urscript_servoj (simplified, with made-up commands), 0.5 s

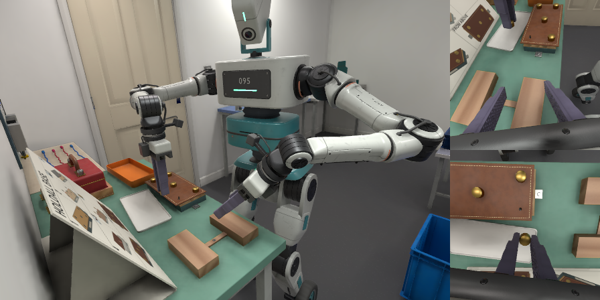R joints 84 23 -85 88 -96 92 -99, 491 -84 916, 1 0 -100, 28 96 0, 22. L joints 42 60 -52 112 -83 58 -44, 433 126 902, 12 -70 -71, -99 -17 0, 76. Torso joints 367. Base. Camera 874 517 1281, -71 -62 -34, -63 77 -7
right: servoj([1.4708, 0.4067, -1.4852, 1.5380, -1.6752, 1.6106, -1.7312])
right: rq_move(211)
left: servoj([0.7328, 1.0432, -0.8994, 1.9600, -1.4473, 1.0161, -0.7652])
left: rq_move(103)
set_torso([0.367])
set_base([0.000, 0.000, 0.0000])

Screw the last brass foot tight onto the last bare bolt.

right: servoj([1.4829, 0.4579, -1.5108, 1.7387, -1.6476, 1.6121, -2.6601])
right: rq_move(230)
left: servoj([0.7325, 1.0438, -0.8994, 1.9608, -1.4482, 1.0153, -0.7651])
